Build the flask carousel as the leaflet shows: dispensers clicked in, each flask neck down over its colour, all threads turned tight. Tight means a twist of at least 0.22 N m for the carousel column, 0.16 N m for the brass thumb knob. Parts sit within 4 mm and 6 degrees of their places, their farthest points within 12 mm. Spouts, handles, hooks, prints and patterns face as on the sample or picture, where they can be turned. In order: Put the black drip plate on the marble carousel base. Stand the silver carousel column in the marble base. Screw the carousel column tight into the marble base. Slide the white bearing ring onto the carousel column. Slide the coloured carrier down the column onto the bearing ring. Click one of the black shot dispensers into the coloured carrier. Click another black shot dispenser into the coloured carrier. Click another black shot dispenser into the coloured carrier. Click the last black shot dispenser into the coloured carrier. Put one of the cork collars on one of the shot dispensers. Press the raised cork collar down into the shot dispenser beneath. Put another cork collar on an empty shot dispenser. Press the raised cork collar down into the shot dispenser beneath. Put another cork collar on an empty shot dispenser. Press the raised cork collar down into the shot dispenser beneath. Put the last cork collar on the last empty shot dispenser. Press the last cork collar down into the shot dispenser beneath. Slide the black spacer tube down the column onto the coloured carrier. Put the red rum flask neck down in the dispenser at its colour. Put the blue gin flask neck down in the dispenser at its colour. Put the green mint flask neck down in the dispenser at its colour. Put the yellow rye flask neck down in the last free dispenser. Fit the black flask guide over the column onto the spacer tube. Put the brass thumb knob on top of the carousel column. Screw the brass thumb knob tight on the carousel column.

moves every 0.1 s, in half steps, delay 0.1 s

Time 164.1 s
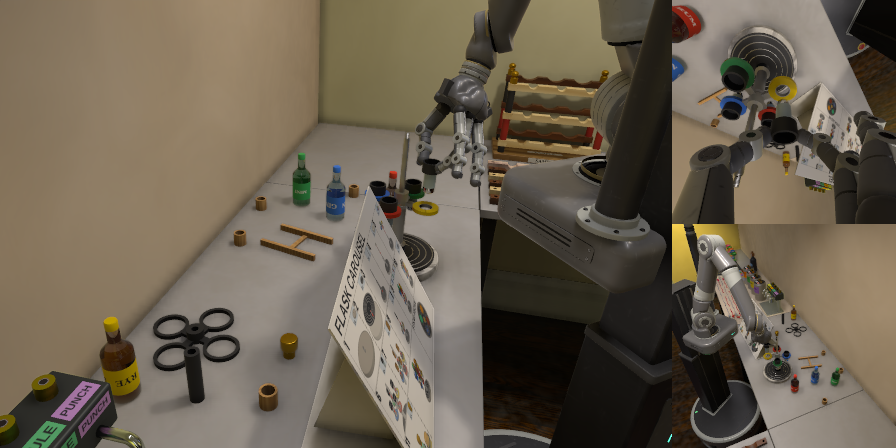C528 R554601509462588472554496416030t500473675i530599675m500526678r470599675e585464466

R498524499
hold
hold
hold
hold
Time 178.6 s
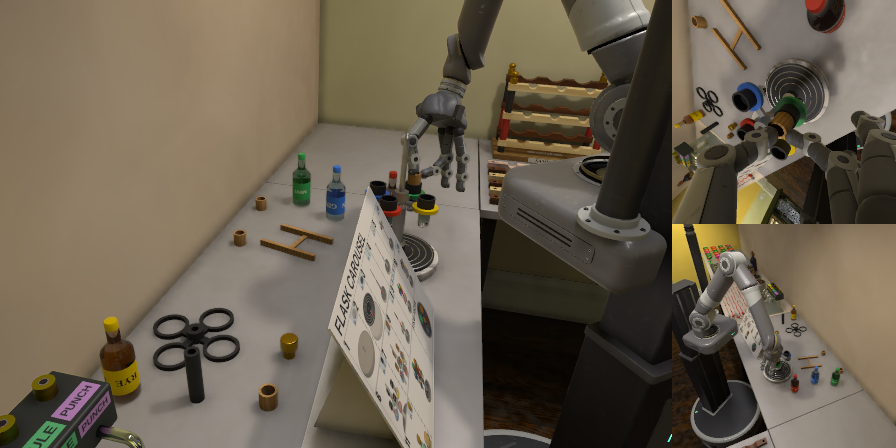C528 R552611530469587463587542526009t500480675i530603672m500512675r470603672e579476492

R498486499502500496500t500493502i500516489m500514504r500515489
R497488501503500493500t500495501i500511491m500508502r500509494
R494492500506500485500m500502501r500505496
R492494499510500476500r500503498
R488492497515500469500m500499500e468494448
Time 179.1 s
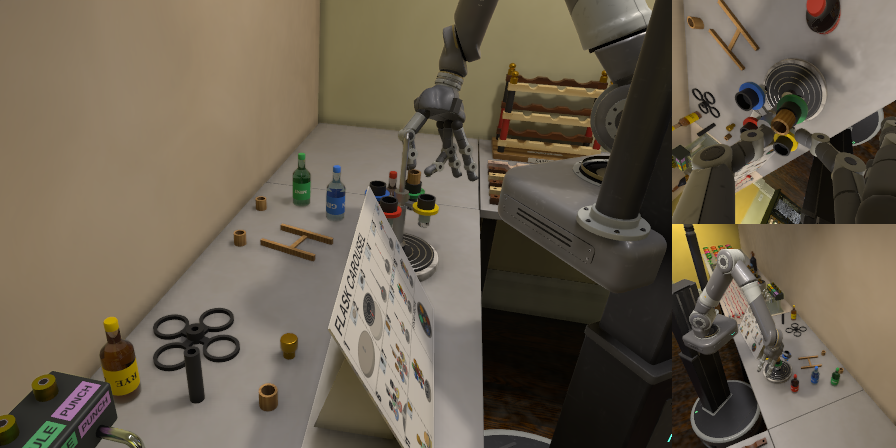C528 R552609530474590465589536527028t500474676i530623658m500525678r470623658e579474488

R486492498516500468500
R486494498516500468500
R489496500513500469500
R494498500509498478500
R494500500508498486500
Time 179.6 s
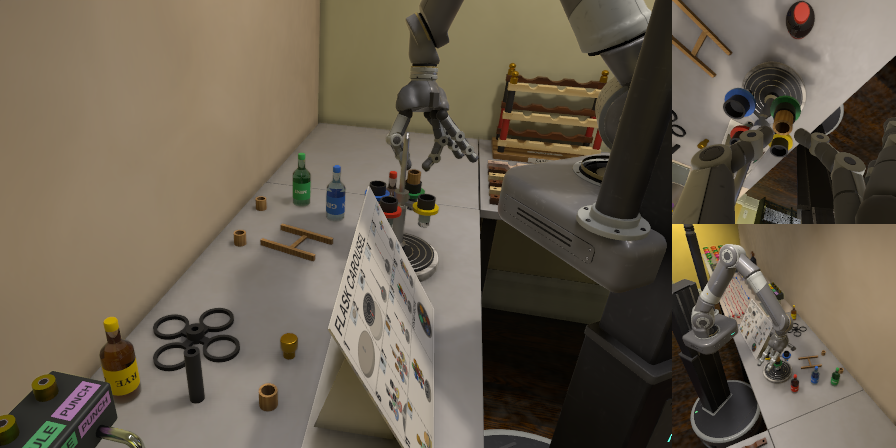C528 R549607530504598479595502530027t500473676i530624657m500524678r470625657e568474474

R498498499
R501498498501500498500
hold
hold
hold
R500500500
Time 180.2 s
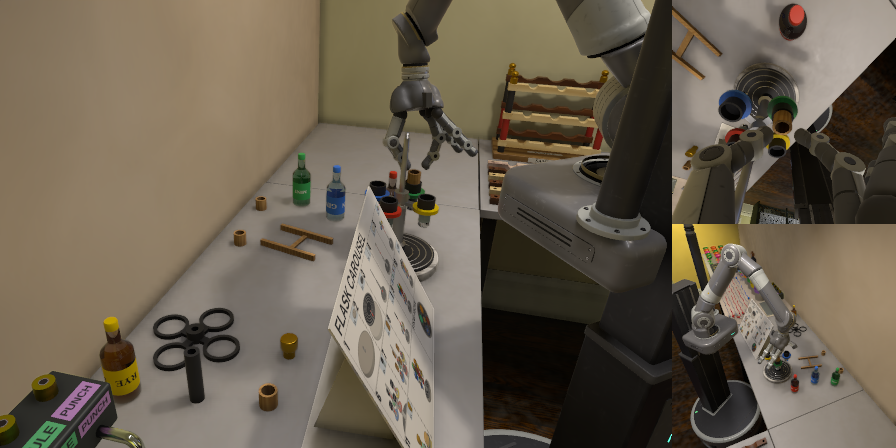C528 R548607530509598481595497530027t500473676i530624657m500524678r470625657e567475472

Rt500505500m500494499
hold
Rm500494500
Rt500504500m500495500
Rt500504500m500496500
Rt500504500m500495500
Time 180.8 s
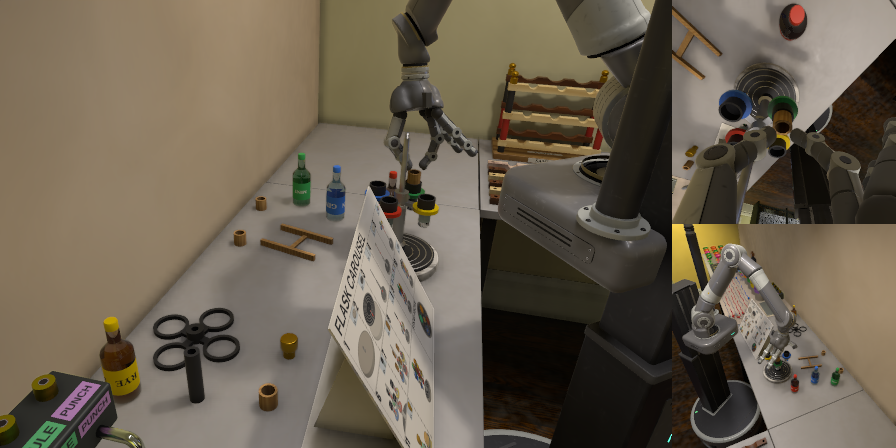C528 R548607530509598481595497530014t500479676i530624657m500517678r470625657e567475472

R500504500t500504500
R500508500t500504500
R500512500t500503499i500499501m500495498
R500514500t500510496i500495505m500484493r500497503
R500518500t500516493i500493506m500474487r500493506
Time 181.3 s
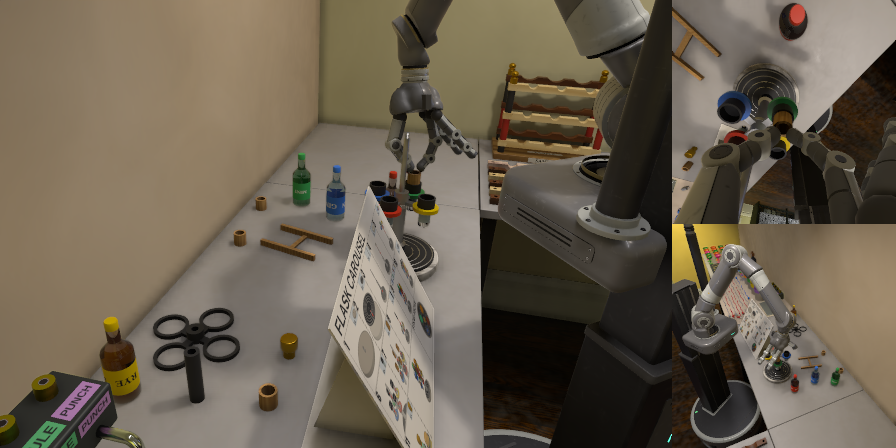C528 R548608530509598481595497530005t500484675i530624657m500512678r470625657e566475473

R502518501i500493506m500480490r500492507
R504520502t500510496i500492506m500485493r500492506
R506524502i500492506m500486493r500492506
R505526504t500509497i500492506m500487494r500492506
R503524503t500508497i500492505r500492505
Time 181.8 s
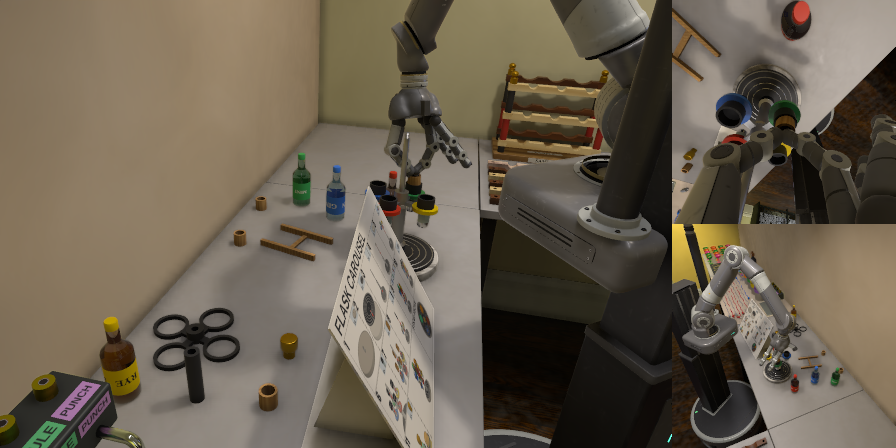C528 R548611530508598481595498530000t500488673i530614666m500505675r470614666e565477474

R504520502i500493505m500488494r500493504
Ri500495503r500496502
R506514502i500496502m500487493r500494503
R504508500t500508497i500500499m500485493r500494503
R504502500t500509496i500498501m500484491r500494503
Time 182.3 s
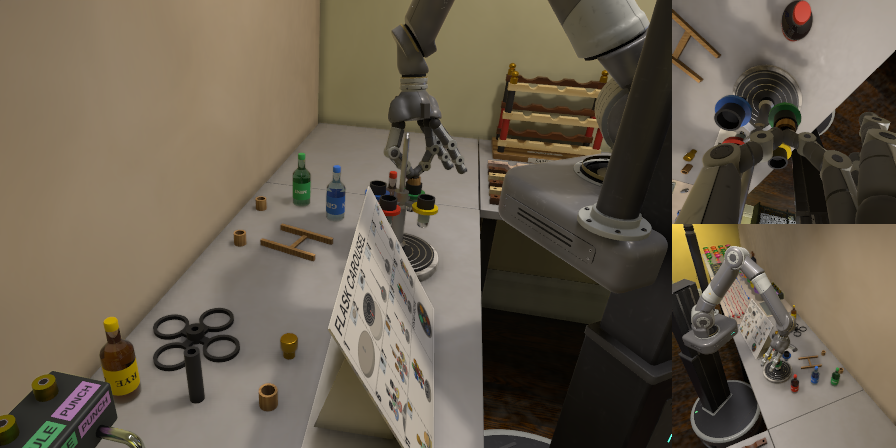C528 R548612531507598481595499530000t500488673i530604673m500506675r470604672e564477475

R503494499t500510495i500496502m500483491r500495503
R503492499t500505497i500491504m500491495r500491504
Rt500491502i500518488m500510504r500520487
Rt500493501i500521486m500507502r500524484
Ri500514491r500518489
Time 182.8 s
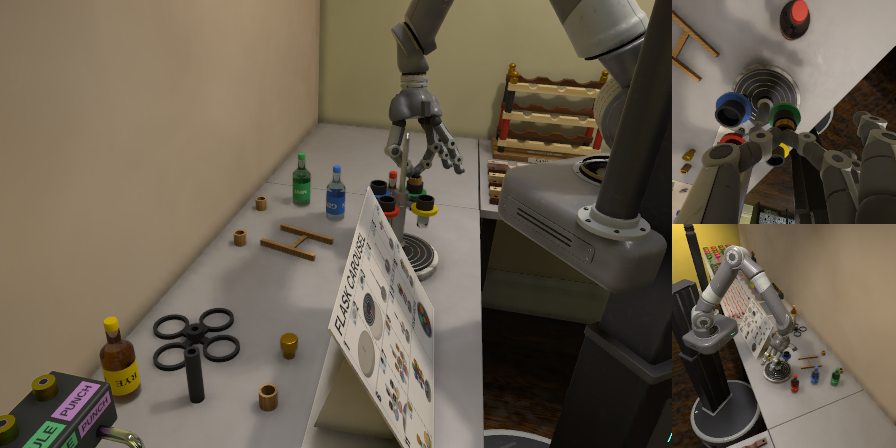C528 R548611530509598481595497530001t500484674i530610669m500508676r470606671e565477474

Rt500507497i500504497m500488494r500503498
Rt500522489i500502499m500468481r500495504
Rt500534480i500500499m500454465r500492506
Ri500493505m500460468r500492505
Rt500524486i500492506m500467476r500492505
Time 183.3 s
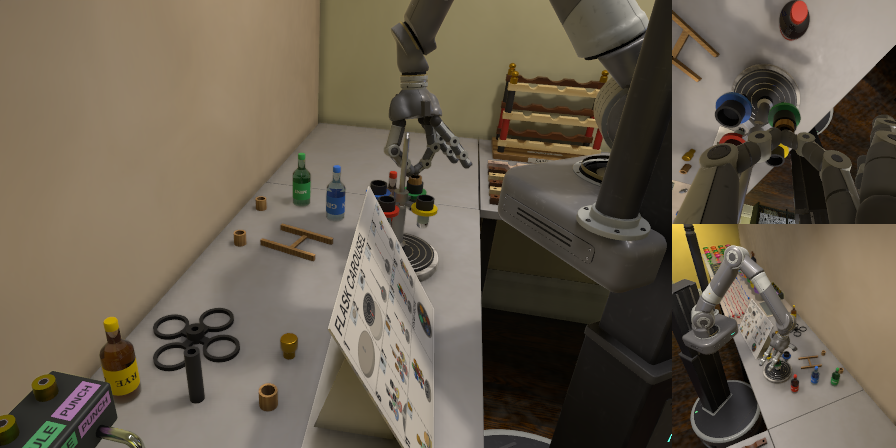C528 R548611530509598481595497530000t500487672i530615665m500503672r470612667e565477474

Rt500518490i500492505m500473482r500492505
Rt500513493i500492505m500480488r500492505
Rt500507496i500492505m500488493r500492505
Rt500501499i500492505m500497498r500491504
Rt500496501i500491505m500505502r500491504
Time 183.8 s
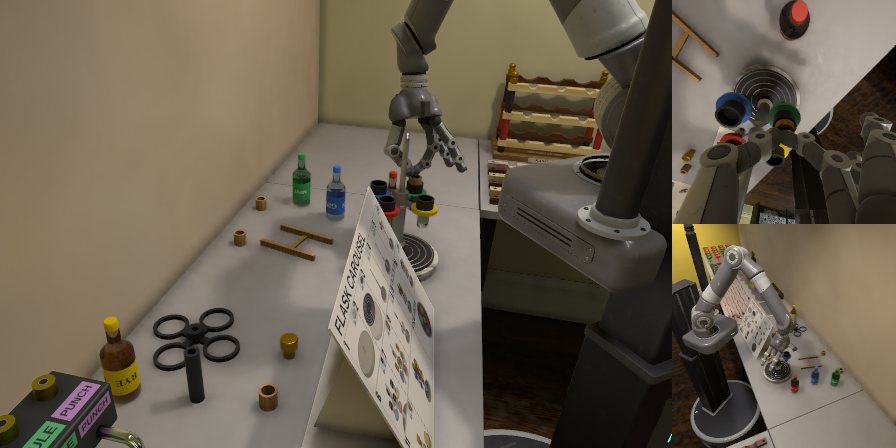C528 R548611530509598481595497530000t500486672i530604672m500503673r470601674e565477474

Rt500492502i500496502m500511504
Ri500505497m500510504r500500499
Rt500498501i500509495m500503502r500509495
Rt500517493i500509494m500475487r500514493
Rt500533483i500506496m500455468r500510495
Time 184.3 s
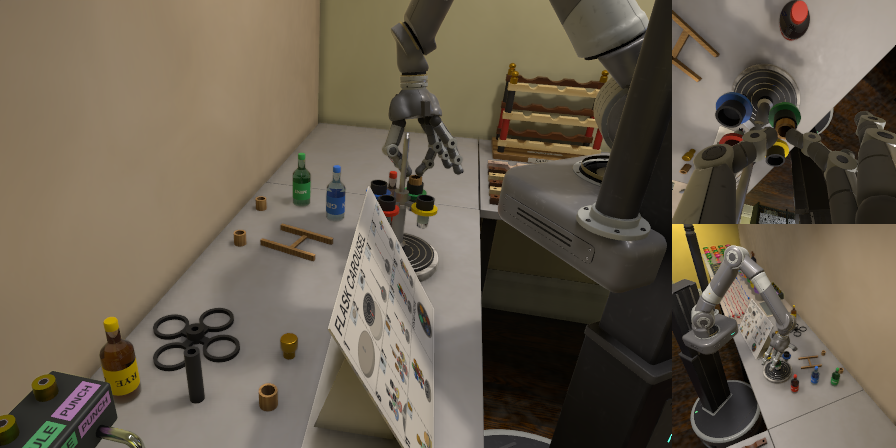C528 R548611530509598481595497530008t500480673i530604673m500511676r470598675e565477474

Rt500536479i500501499m500454462r500501500
Rt500528484i500492504m500463471r500491504
Rt500522488m500469478
Rt500516491i500491504m500476484r500491504
Rt500510494i500491504m500483490r500491504
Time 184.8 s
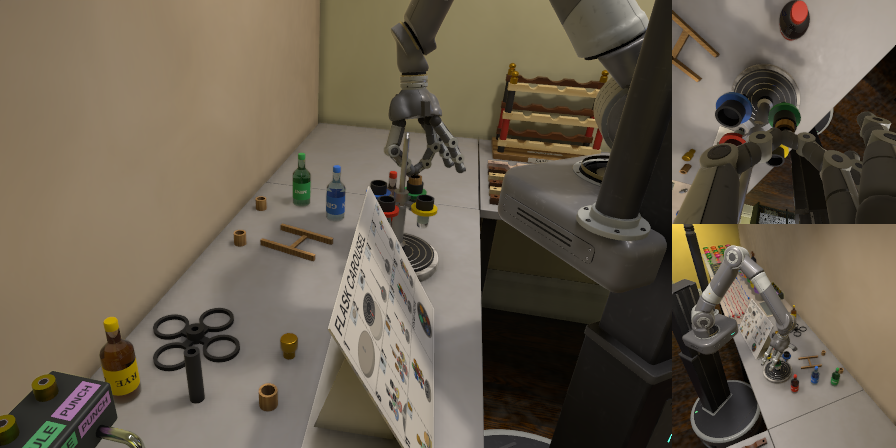C528 R548611530509598481595497530000t500487671i530600674m500503672r470596675e565477474

Rt500505497i500491504m500491495r500491504
Rt500499499i500491504m500499499r500491503
Rt500494501i500491503m500507503r500491503
Rt500491503i500496501m500512505r500499500
Ri500509496r500512495
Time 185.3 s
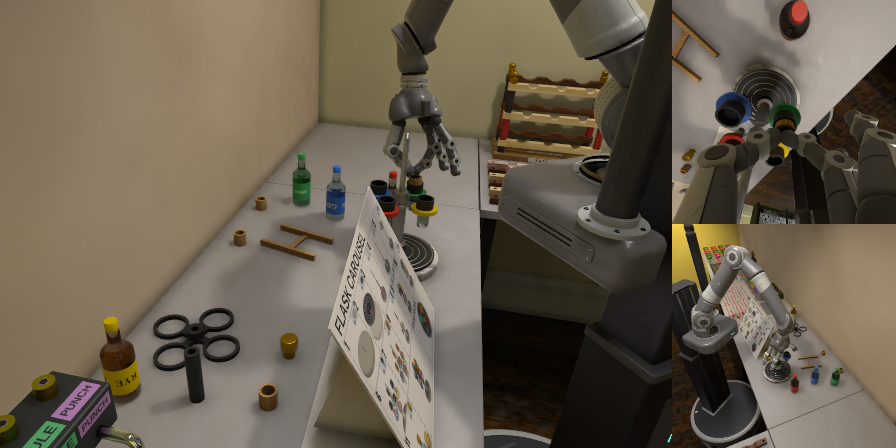C528 R548611530509598481595497530000t500484671i530588679m500506673r470584680e565477474

Rt500512495i500518492m500481490r500520492
Rt500530484m500458471r500517493
Rt500537478i500505498m500452461r500506497
Rt500528483i500492504m500464471r500494503
Rt500522488i500491504m500470479r500491504
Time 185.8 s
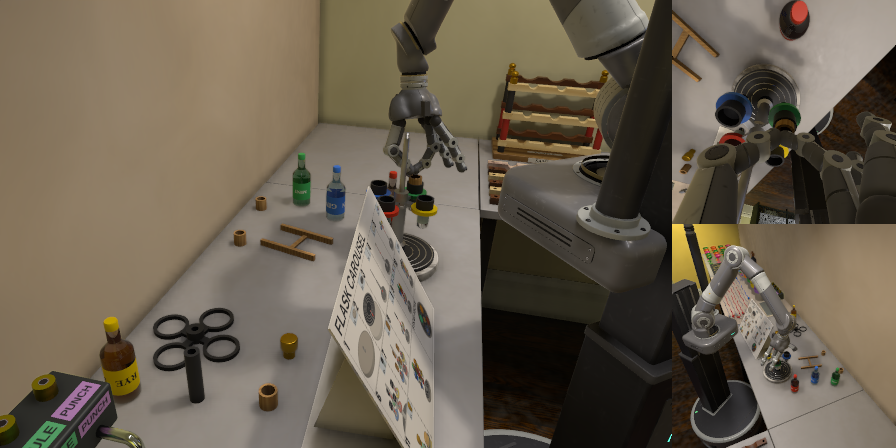C528 R548611530509598481595497530000t500486670i530601673m500502671r470601673e565477474

Rt500516491i500491504m500477484r500491504
Rt500511494i500491504m500484490r500491504
Rt500505497i500491503m500491495r500491503
Rt500500499i500491503m500499500r500491503
Rt500495502i500491503m500507504r500491503
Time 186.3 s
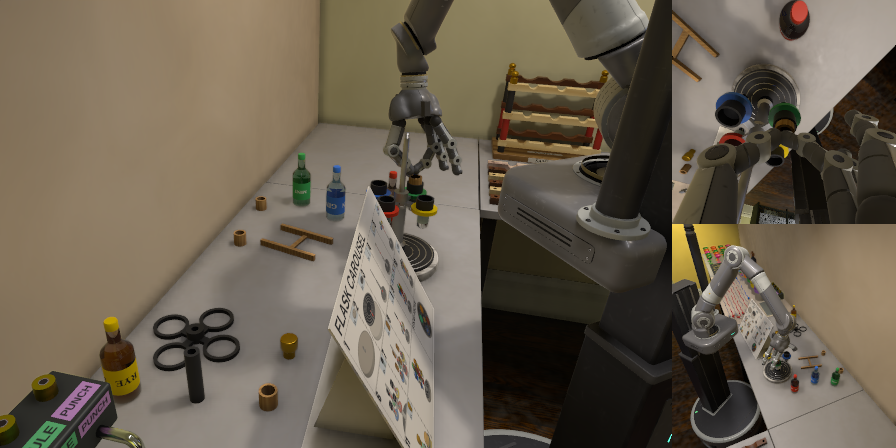C528 R548611530509598481595497530000t500486670i530588679m500503671r470588679e565477474

Rt500491503i500499500m500513506r500498500
Rt500493503i500512495m500511505r500512496
Rt500509497i500521491m500486493r500521491
Rt500528487i500519492m500461475r500519492
Rt500538478i500509496m500451460r500508496
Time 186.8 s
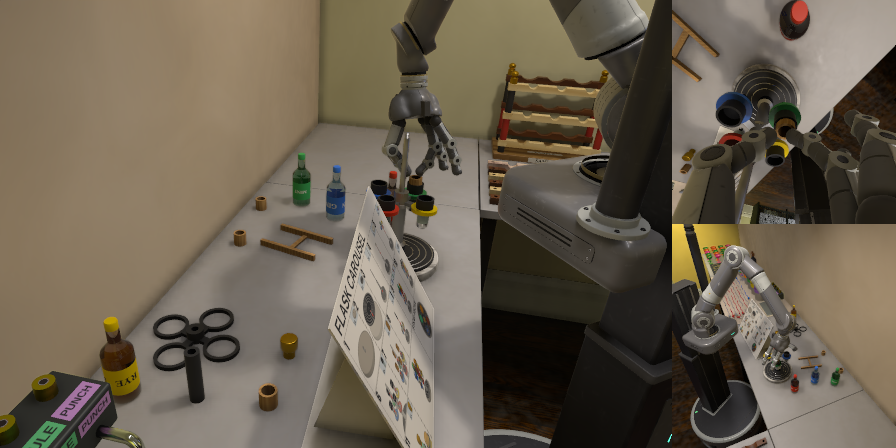C528 R548611530509598481595497530007t500480673i530592677m500510675r470593677e565477474

Rt500530482i500496502m500462469r500496502
Rt500523486i500491504m500468476r500491504
Rt500518490i500491504m500474483r500491504
Rt500512493i500491504m500481488r500491504
Rt500507496i500491503m500489493r500491503
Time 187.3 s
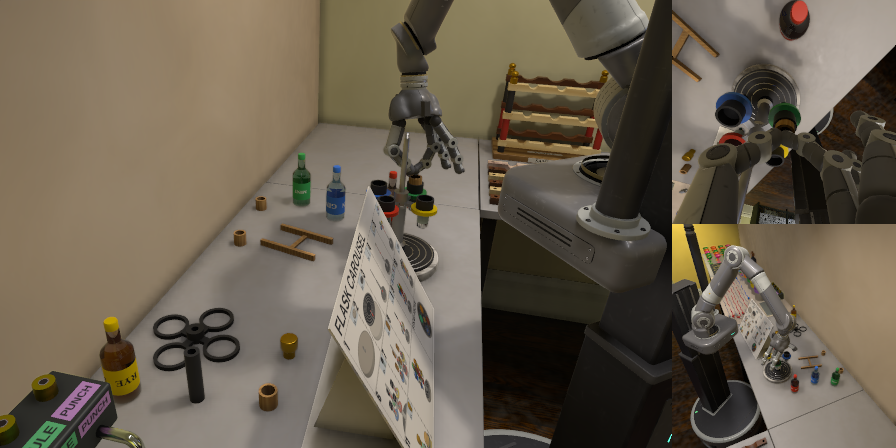C528 R548611530509598481595497530000t500487671i530594676m500503671r470594676e565477474

Rt500501498i500491503m500497498r500491503
Rt500496501i500491503m500504502r500491503
Rt500491503m500512506r500493502
Ri500509497r500509497
Rt500508497i500520492m500488494r500520492
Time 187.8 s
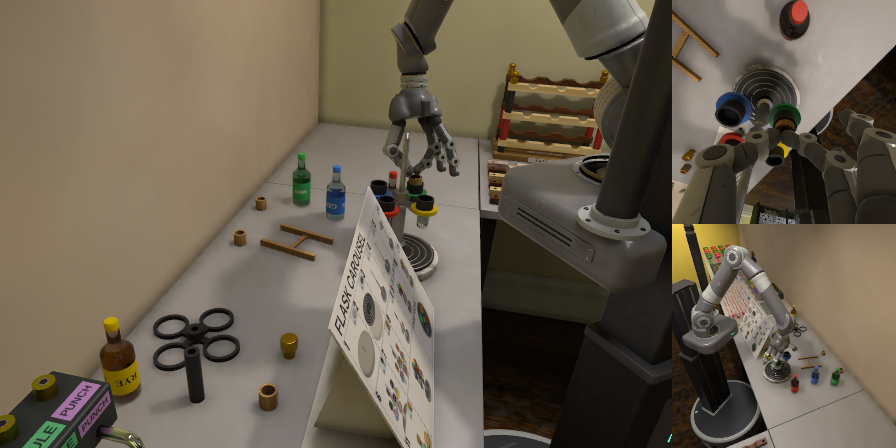C528 R548611530509598481595497530006t500480672i530581681m500510675r470581681e565477474

Rt500527487i500520492m500462475r500520492
Rt500537478i500510496m500451460r500510496
Rt500530482i500497501m500462469r500497501
Rt500523487i500491504m500468477r500491504
Rt500517491i500491504m500475483r500491504
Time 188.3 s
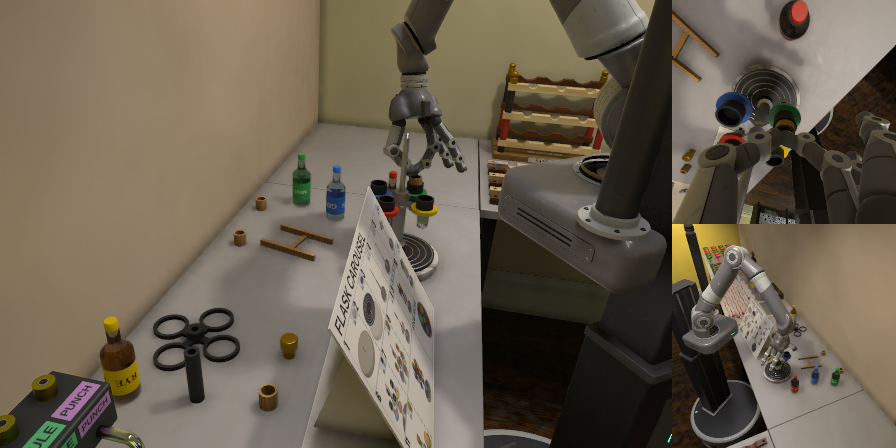C528 R548611530509598481595497530000t500487670i530600674m500503671r470600674e565477474

Rt500512494i500491504m500482489r500491504
Rt500507497i500491503m500489494r500491503
Rt500501499i500491503m500497498r500491503
Rt500496501i500491503m500504502r500491503
Rt500491503i500494502m500512506r500494502
